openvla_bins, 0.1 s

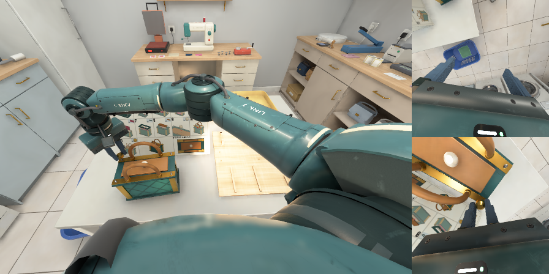R -301 59 514, 0 69 72, -59 59 -56, 21. L -547 14 194, 0 69 72, -39 66 -64, 110. Base. Head -29 46. Camera 575, 0 -70 -72

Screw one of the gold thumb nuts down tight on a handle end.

127 130 129 128 128 128 0 128 128 128 128 128 128 255 128 128 128 128 128
